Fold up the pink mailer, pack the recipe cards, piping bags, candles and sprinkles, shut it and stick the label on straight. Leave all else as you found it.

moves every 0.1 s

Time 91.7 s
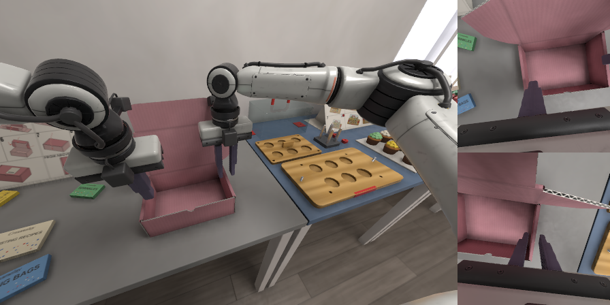C536 R497587336500600499596500529026e569521315 L449580311492597524596500529000e394501251

R513477493e512487494 L488479498500495499540
R526473487 L476478495499489498540
R538483481 L462489492498481497540
R547496477 L451503491498474496540e478506476
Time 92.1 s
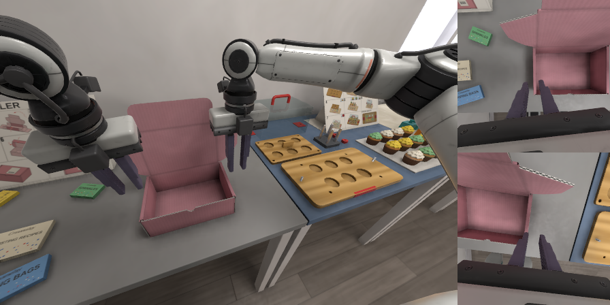C536 R507577331500600500596500529026e579517311 L439572309491597522589498545037e389500245

R550502476 L446511490497471495540e477510475
R551503475 L446511489497471496540e478512476
R551503474 L446511490498472496536e480514476
R547502476499501499500 L446511490498472496500e482514477
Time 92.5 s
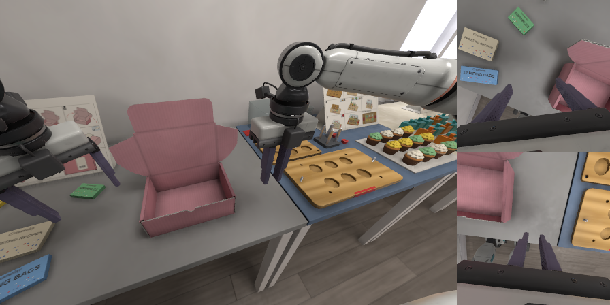C536 R527578321500600500596500529026e602521301 L418576305491598515565495576106e379506233

R529501485 L446511489497472496500e485514479
R510501495 L446511490497472497500
L446512490498472497500
L447511490498472496500e487522485
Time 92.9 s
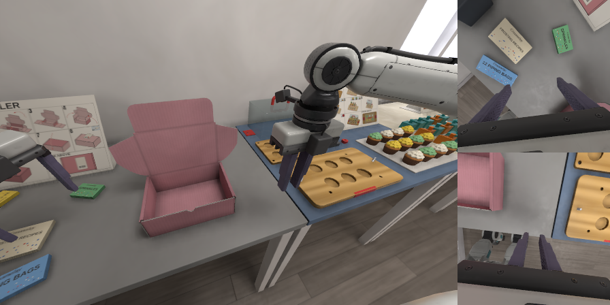C536 R537578316500600500596500528026e608523296 L391582300493600507521495598112e372513224

L447510490498473496500e490519488
L447511490497473496500
L447511490497472497500
L451510491498474497500
